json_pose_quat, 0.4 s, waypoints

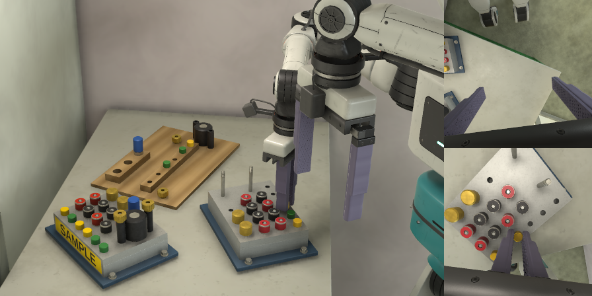R 297 -301 75, 0 0 -100, -83 -56 0, 16. L 437 57 343, 0 0 -100, 0 100 0, 128. Base. Camera 946 826 894, -36 -80 -47, -91 40 1
{"right": {"position": [0.297, -0.301, 0.075], "rotation": [0.000, 0.884, -0.468, 0.000], "gripper": 0.016}, "left": {"position": [0.437, 0.057, 0.343], "rotation": [0.001, 0.000, 1.000, 0.000], "gripper": 0.128}, "base": [0.000, 0.000, 0.000]}

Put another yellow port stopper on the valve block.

{"right": {"position": [0.297, -0.301, 0.067], "rotation": [0.000, 0.885, -0.465, 0.002], "gripper": 0.008}, "left": {"position": [0.437, 0.057, 0.344]}}
